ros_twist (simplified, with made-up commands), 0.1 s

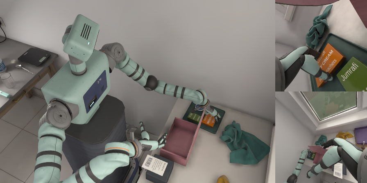R 435 -131 486, -26 91 -31, 90 12 -42, 81, tips 13 -10 103, 18 89 104, 3 90 105. L 609 379 17, 3 24 -97, -100 9 0, 67, tips 13 0 105, 17 -81 107, 4 -78 105. Base. Camera 614 -583 1251, -31 59 -75, 90 44 -3

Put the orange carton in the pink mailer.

right_twist: {linear: {x: 0.000, y: 0.000, z: 0.000}, angular: {x: 0.00, y: 0.00, z: 0.00}}
right_gripper: {position: 0.081}
right_thumb: {thumb_x: 0.000, thumb_y: 0.000, thumb_z: 0.000}
right_index: {index_x: 0.000, index_y: 0.000, index_z: 0.000}
right_middle: {middle_x: 0.000, middle_y: 0.000, middle_z: 0.000}
left_twist: {linear: {x: 0.001, y: -0.002, z: 0.013}, angular: {x: 0.00, y: 0.00, z: 0.00}}
left_gripper: {position: 0.052}
left_thumb: {thumb_x: 0.000, thumb_y: 0.000, thumb_z: 0.000}
left_index: {index_x: 0.000, index_y: 0.000, index_z: 0.000}
left_middle: {middle_x: 0.000, middle_y: 0.000, middle_z: 0.000}
cmd_vel: {linear: {x: 0.000, y: 0.000}, angular: {z: 0.00}}
